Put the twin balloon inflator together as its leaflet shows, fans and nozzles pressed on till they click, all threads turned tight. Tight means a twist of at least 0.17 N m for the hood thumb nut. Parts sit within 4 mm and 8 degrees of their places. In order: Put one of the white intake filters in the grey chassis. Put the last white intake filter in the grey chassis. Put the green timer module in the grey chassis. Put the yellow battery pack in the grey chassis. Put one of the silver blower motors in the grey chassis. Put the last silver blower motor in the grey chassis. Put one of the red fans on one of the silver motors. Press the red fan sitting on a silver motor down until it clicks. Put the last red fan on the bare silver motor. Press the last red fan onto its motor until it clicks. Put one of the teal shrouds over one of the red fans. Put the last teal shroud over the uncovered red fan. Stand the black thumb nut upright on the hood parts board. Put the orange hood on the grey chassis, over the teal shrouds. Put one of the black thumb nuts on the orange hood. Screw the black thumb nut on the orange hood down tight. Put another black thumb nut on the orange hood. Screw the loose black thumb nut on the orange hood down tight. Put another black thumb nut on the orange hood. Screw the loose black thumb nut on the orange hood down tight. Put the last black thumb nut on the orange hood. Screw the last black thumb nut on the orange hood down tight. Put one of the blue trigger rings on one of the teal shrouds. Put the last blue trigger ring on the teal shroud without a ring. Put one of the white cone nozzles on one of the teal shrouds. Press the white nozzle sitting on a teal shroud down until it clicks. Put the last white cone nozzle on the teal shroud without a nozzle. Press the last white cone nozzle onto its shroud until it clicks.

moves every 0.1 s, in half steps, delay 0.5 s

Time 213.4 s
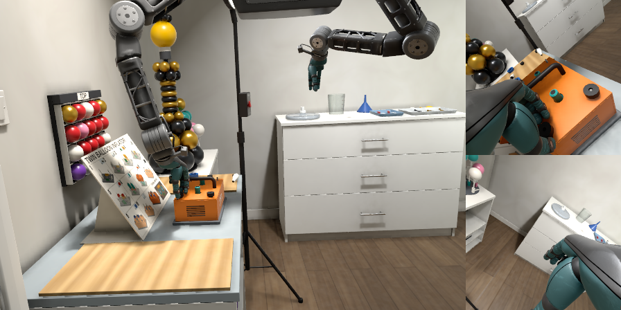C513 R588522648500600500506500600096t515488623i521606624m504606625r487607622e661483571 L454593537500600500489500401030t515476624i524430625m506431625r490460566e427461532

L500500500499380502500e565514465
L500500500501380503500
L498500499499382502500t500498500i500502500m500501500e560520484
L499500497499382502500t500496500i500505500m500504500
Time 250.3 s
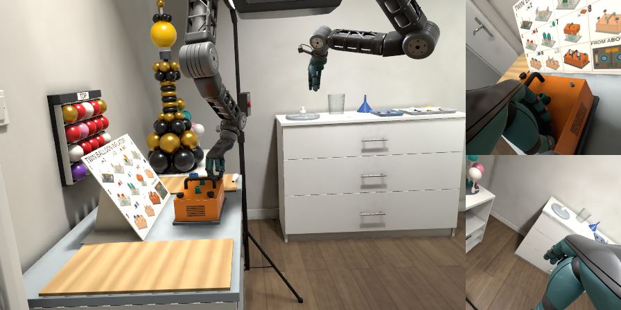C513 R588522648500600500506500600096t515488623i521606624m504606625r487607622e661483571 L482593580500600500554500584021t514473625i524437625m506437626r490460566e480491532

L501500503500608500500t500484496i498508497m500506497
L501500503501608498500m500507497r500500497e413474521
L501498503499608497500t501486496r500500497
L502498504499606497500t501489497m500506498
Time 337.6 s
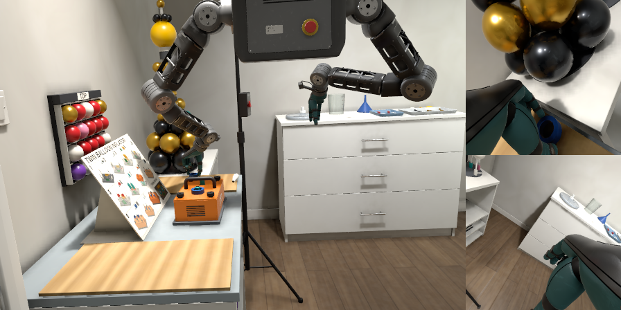C513 R588557648500600500506500600096t515488623i521606624m504606625r487607622e661518571 L450612668500600500585500447029t515484624i515422625m506457574r490460566e434517584

Lt501490499i501511498m500500497r500500497
Lt501485498i502514497
Lm500500497r500500497
Lt501485497i502515497m500500497r500500497
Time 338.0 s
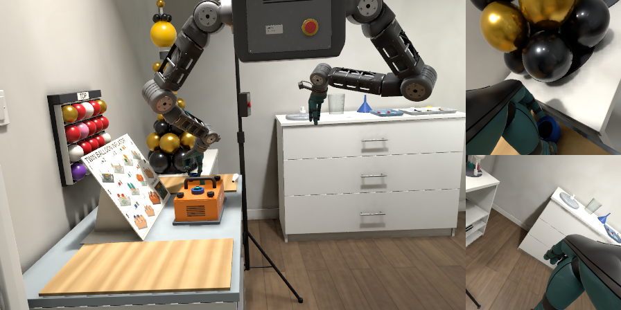C513 R587557648500600500506500600096t515488623i521606624m504606625r487607622e661518571 L451613668500600500585500447025t515482624i515426626m506457574r490460566e435518584

L501498498m500500497r500500497
L502490489m500500497r500500497
L503478476m500500497r500500497
L509468444
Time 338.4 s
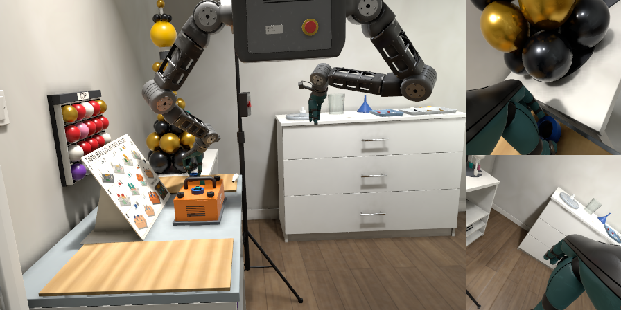C513 R588557648500600500506500600096t515488623i521606624m504606625r487607622e661518571 L451613668500600500585500447023t515480624i515428625m506456571r490460563e435518584

L516464415m500500497r500499498e458466454
L520464394e454458449
L522464388e457456449
L522464384m500499498r499499499e462456452
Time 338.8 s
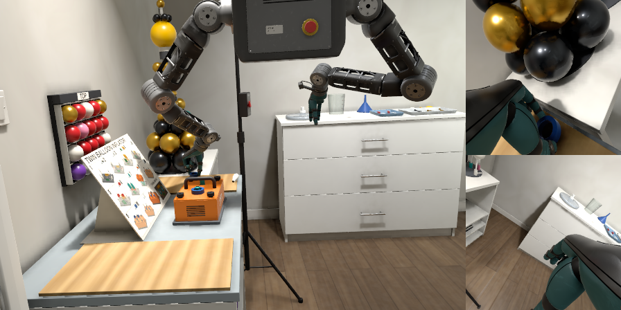C513 R588557648500600500506500600096t515488623i521606624m504606625r487607622e661518571 L451611666500600501585500447023t515480624i516428625m506456568r490460560e434517584

L524464385e466454457
L524464385e470454462
L524464385e474456467
L522464384
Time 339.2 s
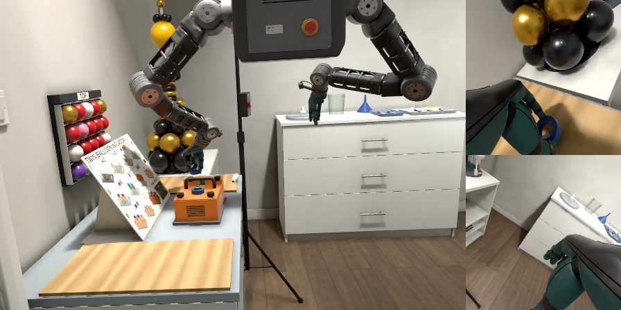C513 R587557648500600500506500600096t515488623i521606624m504606625r487607622e661518571 L454603648500600501585501447023t515480624i516428625m506456565r490459557e426511575

L522464384498500499500
L524466385
L524466385
L524464385
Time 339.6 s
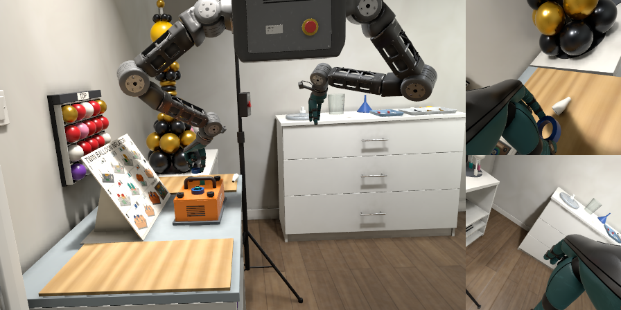C513 R588557648500600500506500600096t515488623i521606624m504606625r487607622e661518571 L459595623500600501585501447023t515480624i516428625m506455563r489458556e418501565

L522466388
L518480400e503490473
L517494418
L511510450
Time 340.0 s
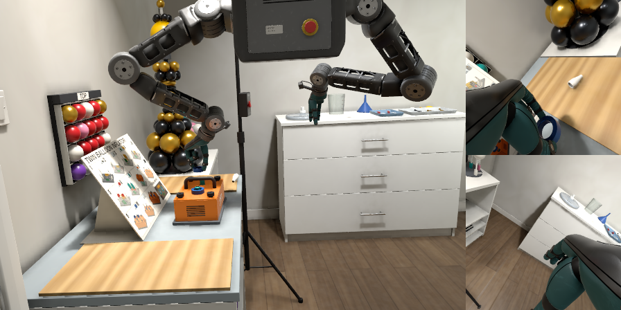C513 R587557648500600500506500600096t515488623i521606624m504606625r487607622e661518571 L464588598500600500585500447023t515480624i516428625m506455563r489458556e414492559

L505520477497500501500
L502516494
hold
hold
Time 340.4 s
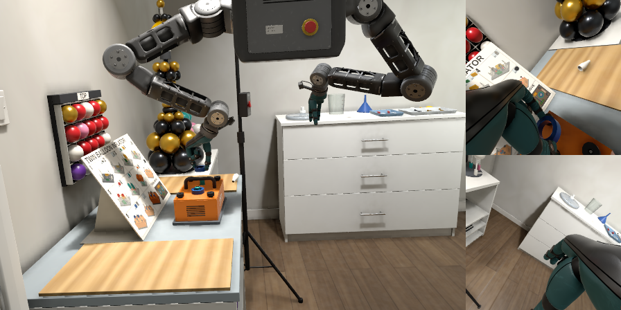C513 R587557648500600500506500600096t515488623i521606624m504606625r487607622e661518571 L468582575500600500585500447023t515480624i516428625m506455563r489458556e413488552

hold
hold
hold
L499500502
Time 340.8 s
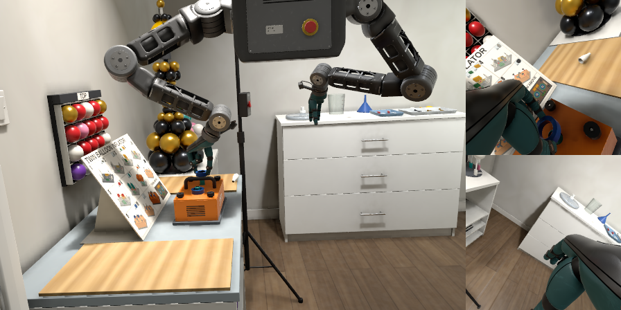C513 R588557648500600500506500600096t515488623i521606624m504606625r487607622e661518571 L470585571500600499585500447023t515480624i516428625m506455563r489458556e415489549

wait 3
L500504500
L502510501
L503520499502500501500
L501526498
L501528498
L500526500
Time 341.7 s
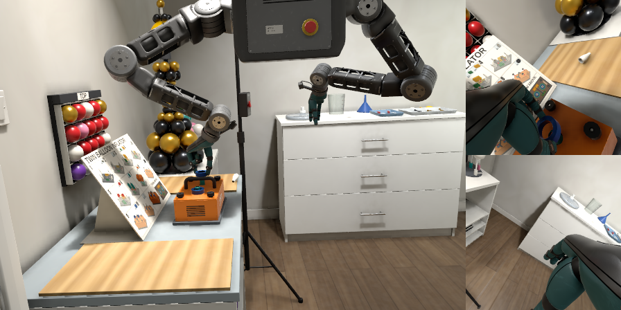C513 R588557648500600500506500600096t515488623i521606624m504606625r487607622e661518571 L469585571500600499585500447023t515480624i516428625m506455563r489458556e415489549

L502520501
L500514500
hold
hold
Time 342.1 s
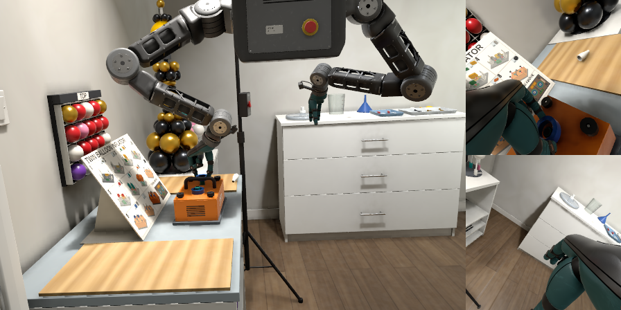C513 R588557648500600500506500600096t515488623i521606624m504606625r487607622e661518571 L470590571499600500585501447023t515480624i516428625m506455563r489458556e417492547

hold
L498500499
L498500496
hold
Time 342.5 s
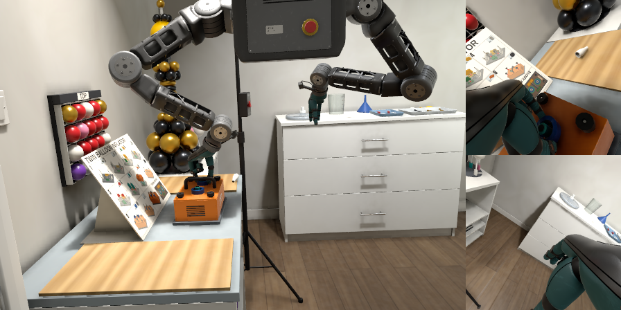C513 R588557648500600500506500600096t515488623i521606624m504606625r487607622e661518571 L470593571499600500585501447023t515480624i516428625m506455563r489458556e418494546

hold
hold
Lt502489498i501511498r500499499
Lt500496500i500504500r500499500
Lt500501500i500499500r500501500
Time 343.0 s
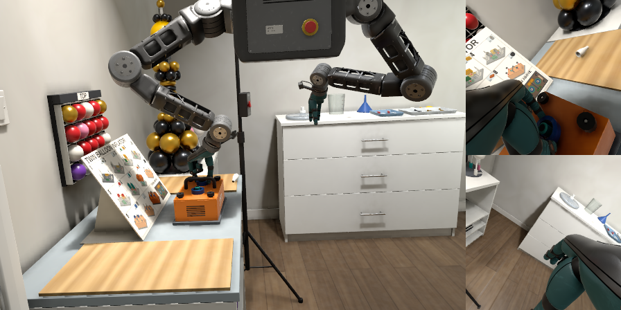C513 R587557648500600500506500600096t515488623i521606624m504606625r487607622e661518571 L469593570499600500585501447023t515480624i516428625m506455563r489458556e418494546

Lt499503500i500497500r500501501
Lt500505500i500495500
Lt500507500i500493500m500501505r500501504
Lt500504500m500502507r500501505
Li500497500m500501509r501502506
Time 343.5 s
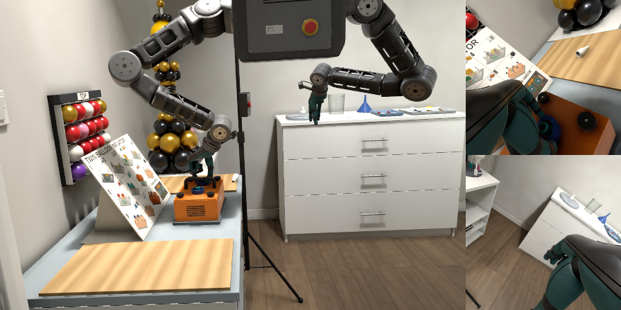C513 R588557648500600500506500600096t515488623i521606624m504606625r487607622e661518571 L469593570499600500585501447025t515481624i515427626m506455563r489457556e418494546

Lm500500506r501501505
Lm500499504r500500504
L500498500t500494500i500505500r500500503
L502486501499500502500t500495500
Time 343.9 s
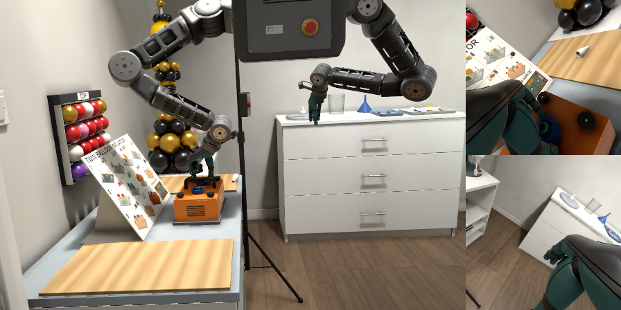C513 R588557648500600500506500600096t515488623i521606624m504606625r487607622e661518571 L469593570499600500585501447033t515487625i515421626m506456566r489459559e418494546

L503472507496498502500t500495500i500505500m500500501
L505462534484492506500t500499500
L505458567472484511500t500495499i500506499m500500499r500500499e503522528
L501468603460480515500t500498500i500502500m499500500r500499500e521554537
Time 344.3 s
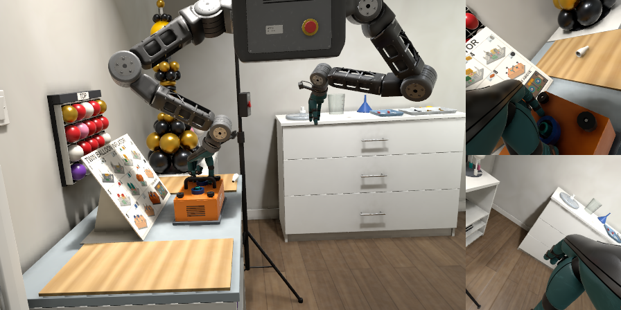C513 R588557648500600500506500600096t515488623i521606624m504606625r487607622e661518571 L469593570499600500585501447034t515487624i515419626m506457573r490460565e418494546

L494482617455480519500t500496499i500506499m500500499r500500499e541580543
L491494592464486515500t500501500i500499500m500500501r500500501e539568539
L491502556479494508500t500501500
L488508537485498505500e526530504
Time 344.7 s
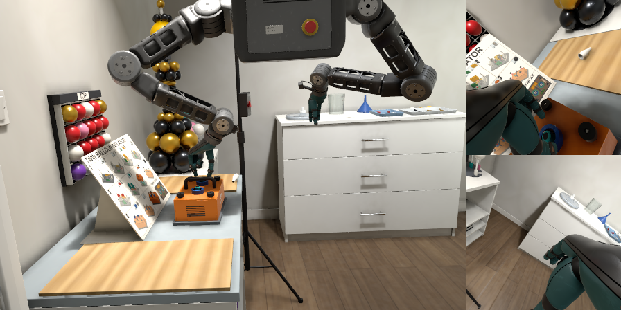C513 R587557648500600500506500600096t515488623i521606624m504606625r487607622e661518571 L470587574496600492587499451026t515482624i515425626m506456574r490460566e418493547

L490510538488498504500e556546457
L491508540491498504500e602562411
L485508531488498507500e611558419
L475512539485498509500e606556463
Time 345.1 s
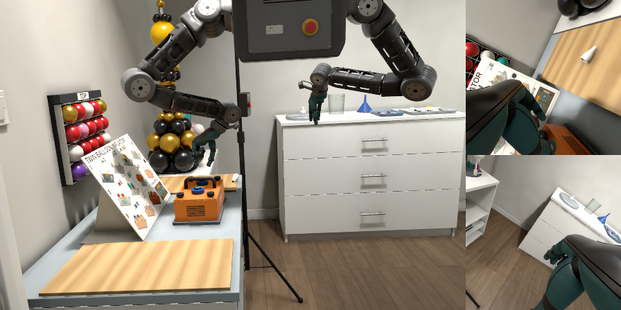C513 R588557648500600500506500600096t515488623i521606624m504606625r487607622e661518571 L469583594489593465593497462022t515479624i515428625m506457574r490460566e424506556

L464522572478498512500e617568513
L459530595471498512500e624572558
L462540604465498513500e608564602
L463546610464498515500e578546638
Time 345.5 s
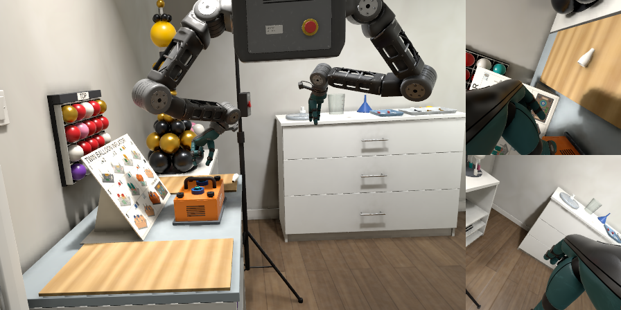C513 R588557648500600500506500600096t515488623i521606624m504606625r487607622e661518571 L466585602487589456593496464023t515480624i515427625m506456574r490460567e436516548

L468546603469498516500e549524647
L472542592473498513500
L477540578475498513500
L481536564481498511500
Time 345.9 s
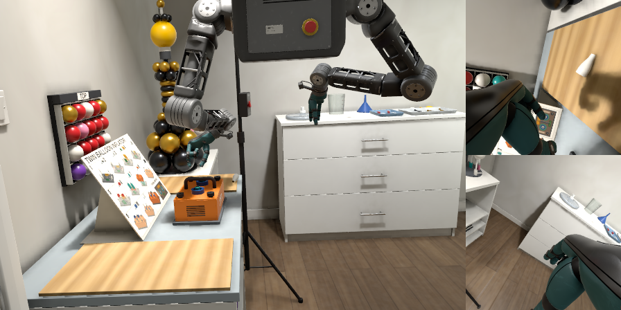C513 R588557648500600500506500600096t515488623i521606624m504606625r487607622e661518571 L458590616482578439594496467024t515480624i515427625m506456574r490460567e461529549

L486530548486500508500
L491518525492500505500
hold
hold
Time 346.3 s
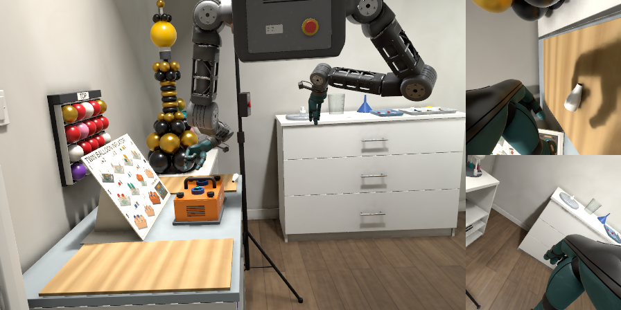C513 R588557648500600500506500600096t515488623i521606624m504606625r487607622e661518571 L452599636477558422595498470024t515480624i515427625m506456574r490460567e473535579

hold
hold
hold
L496512500500498500500
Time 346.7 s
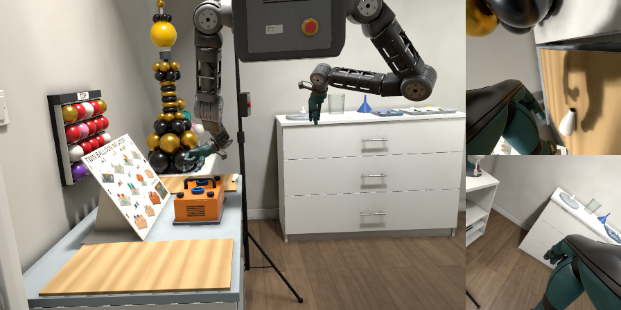C513 R588557648500600500506500600096t515488623i521606624m504606625r487607622e661518571 L450603645475549417596500471024t515480624i515427625m506456574r490460567e478531600

L493524500498496499500
L494534501499496497500
L496540500t500496500i499504500
L497538498
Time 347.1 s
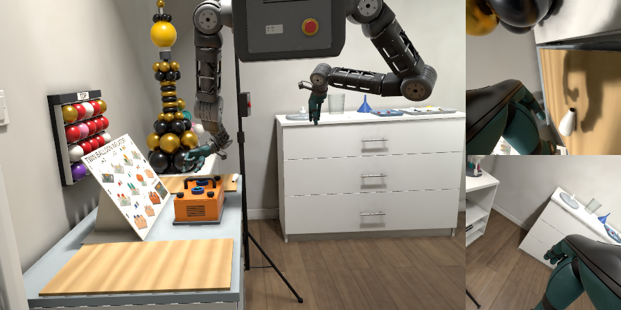C513 R588557648500600500506500600096t515488623i521606624m504606625r487607622e661518571 L450603644475550417596500471024t515480624i515427625m506456574r490460567e478531599

L498528499t500496500i500504500
L500514500t500496500i500505500
Li500505500
Lt500497500i500505500
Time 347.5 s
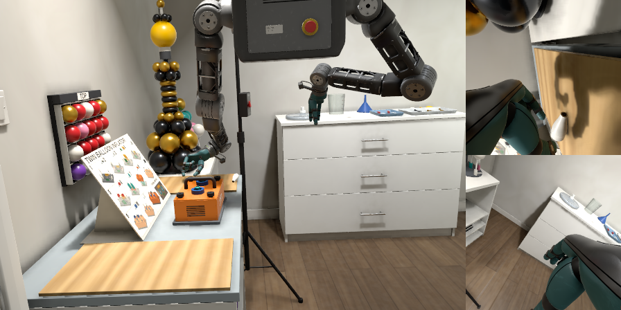C513 R587557648500600500506500600096t515488623i521606624m504606625r487607622e661518571 L449609644477550416596499473023t515480624i515427625m506456574r490460567e479530604

Lt500497500i500505500
Lt500497500i500505500
Lt500497500i501505500
Lt500501500i500501500
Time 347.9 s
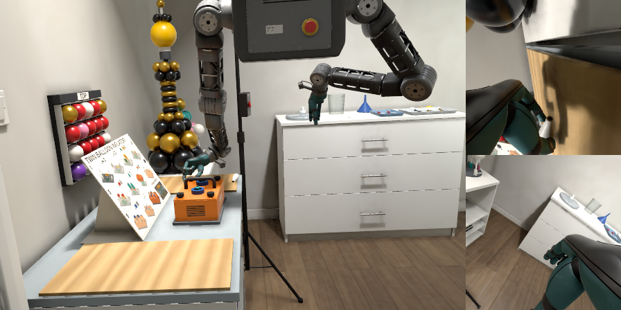C513 R588557648500600500506500600096t515488623i521606624m504606625r487607622e661518571 L448614644477550416596499474016t515475624i515432625m506456574r490460567e481527611

Lt500494499i501507498m500500499r500500499
Lt501487497i502513496m500500497r500500497
Lt502482495i503516494
Lm500500497r500500497
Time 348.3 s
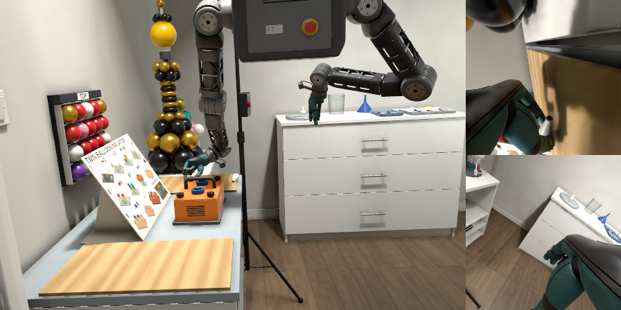C513 R588557648500600500506500600096t515488623i521606624m504606625r487607622e661518571 L448614644477550416596499473010t515472624i515437626m506456574r490460567e481527611

L502490494500502496500t502482495i503517494m500500497r500500497
L504480486499508487500m500500497r500500497
L504476472497516479500m500500497r500500497
L505474465497522472500i501517494m500500497r500500497
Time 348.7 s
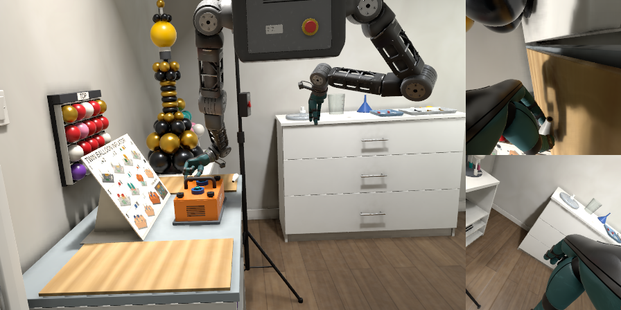C513 R588557648500600500506500600096t515488623i521606624m504606625r487607622e661518571 L448614644477550416596499473008t515471624i516439625m506456572r490460565e481527610

L508474462496524469500
L509472456495530463500m500500497r500499497
L511468445494538454500
L514464433492546445500m500500497
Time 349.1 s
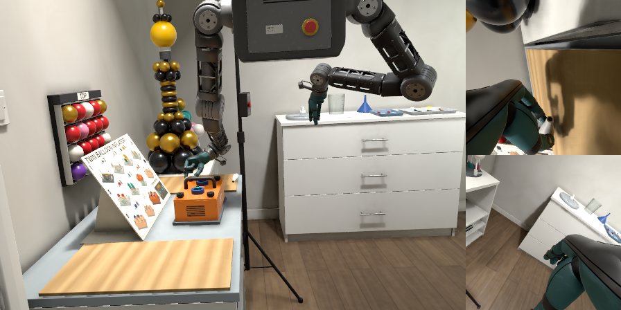C513 R588557648500600500506500600096t515488623i521606624m504606625r487607622e661518571 L449611642477551417595493470008t515470624i517439625m506456569r490460561e479530603

L516462427490552441500m500499498r500499499
L517460428487556442500e433460389
L517460428487558442500
L516460427486560444500r500499499
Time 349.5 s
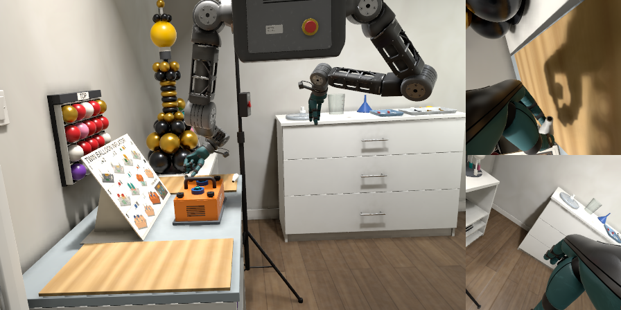C513 R588557648500600500506500600096t515488623i521606624m504606625r487607622e661518571 L450605633474555421582469451008t515470624i515439625m506456566r490459558e471535580

L517460425482560446500
L517460425481560448500
L517462425480562449500
L517462425479564451500
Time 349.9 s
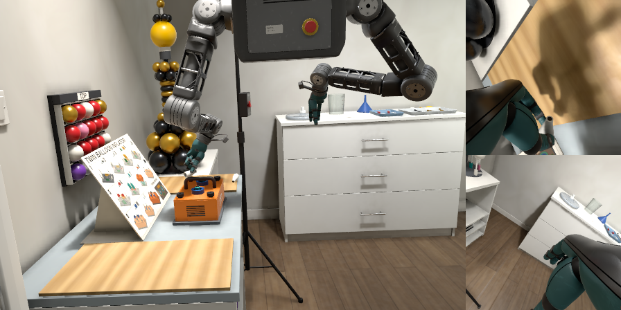C513 R588557648500600500506500600096t515488623i521606624m504606625r487607622e661518571 L453597618468562428537439430008t515470624i515439625m507455563r490458556e459530553

L517462425478564453500
L516462427476564456500
L514462426476566459500
L515464424475566461500
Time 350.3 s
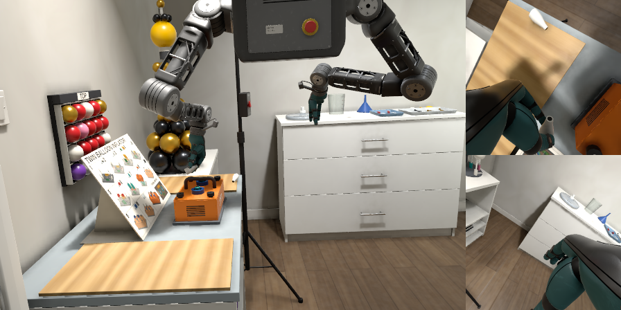C513 R588557648500600500506500600096t515488623i521606624m504606625r487607622e661518571 L457589602462567437478427435008t515470624i515439625m507455563r490457555e445516537

L515464424471568463500e456452513
L515462424470568465500e462460523
L517462425469568466500e462466530
L515464424470570469500e465474540
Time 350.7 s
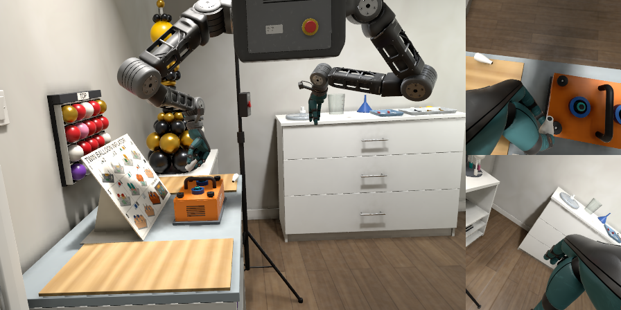C513 R587557648500600500506500600096t515488623i521606624m504606625r487607622e661518571 L460581586456572446431435470008t515470624i515439625m507455563r490457555e432501531

L515464424468570472500e464482553
L517464425467570474500e459488583
L516468430467568477500e466502594
L509484437470558483500e492524557
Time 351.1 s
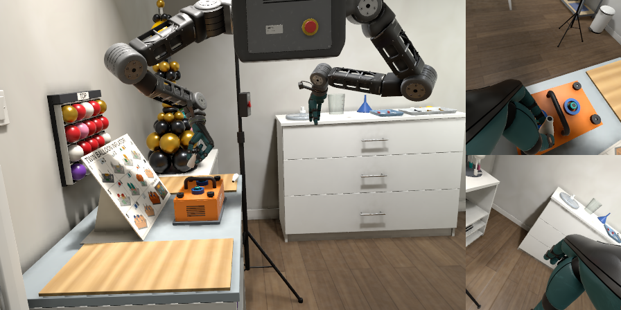C513 R588557648500600500506500600096t515488623i521606624m504606625r487607622e661518571 L464573570451575456413456522008t515470624i515439625m507455563r490457555e423490533

L507516455479540489500
L508546472487524494500
L504570490
L501576498
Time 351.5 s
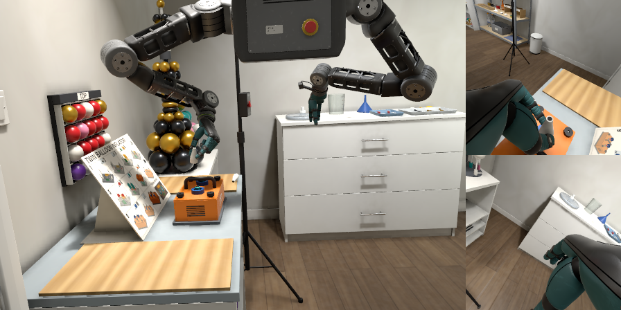C513 R588557648500600500506500600096t515488623i521606624m504606625r487607622e661518571 L467565554446577466432483572008t515470624i515439625m507455563r490457555e414485545

L502560501500500500500
L502538501
L501516503501500498500
L499504502
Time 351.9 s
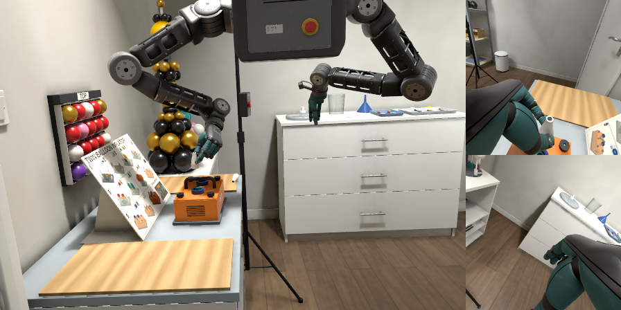C513 R588557648500600500506500600096t515488623i521606624m504606625r487607622e661518571 L469570546442576471453499588008t515470624i515439625m507455563r490457555e416492550

hold
hold
L500502500
L500506500496498502500
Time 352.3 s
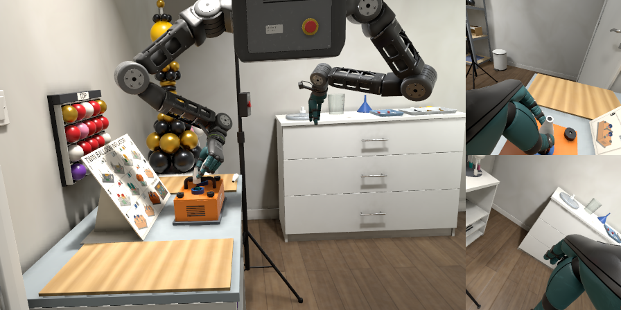C513 R588557648500600500506500600096t515488623i521606624m504606625r487607622e661518571 L469582546442576471454499589008t515470624i515439625m507455563r490457555e421500549

L502510501
L502512501496498502500
L502512501
L500512500500500500500
L500510500
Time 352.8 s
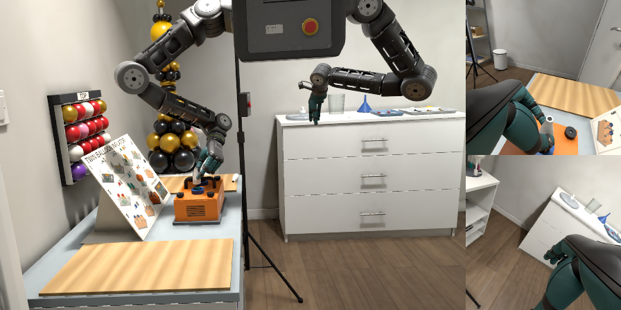C513 R588557648500600500506500600096t515488623i521606624m504606625r487607622e661518571 L469582546443577471454499589008t515470624i515439625m507455563r490457555e421500549

L500510500
L500510500
hold
hold
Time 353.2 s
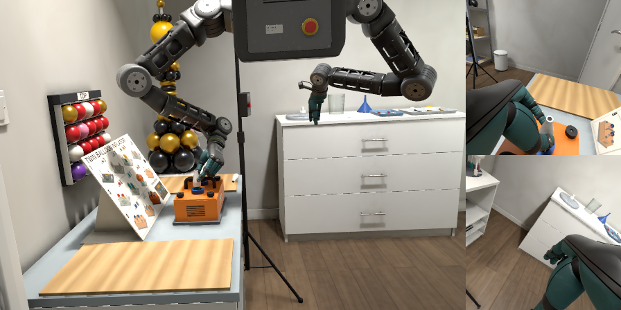C513 R588557648500600500506500600096t515488623i521606624m504606625r487607622e661518571 L469584546442575468452500588008t515470624i515439625m507455563r490457555e423502549

Lt501483495i502515495
L500500500t500492498i501508498
L498498499t500501500i500499500
Lt500503500i500498500
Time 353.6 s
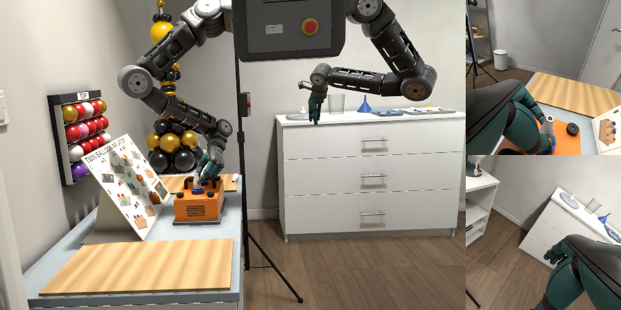C513 R587557648500600500506500600096t515488623i521606624m504606625r487607622e661518571 L469586546442575468453500588008t516471624i515439625m507455563r490457555e424503549

L498500499501500498500t500504500i500496500
L498498499505500489500t500508500i500490500m500501503r500501503
L496496500512500477500t499507500m500502504r500501505
L490494496520500461500t499503500m500501507r500501505e448422507
L488494497528500449500m500500506r500501506e435394527
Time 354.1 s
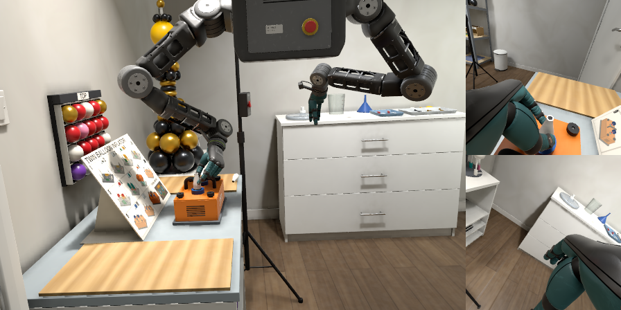C513 R588557648500600500506500600096t515488623i521606624m504606625r487607622e661518571 L469586546442575469453500588009t516471624i515438626m507455563r490457555e424503549

L488494497531500444500m500500506r500501505e430378569
L491496499531500444500t500493500i500506500m500500504r500501505e442382596
L493496500525500454500t500494500e463408595
L496496500518500464500t500495500i500506500
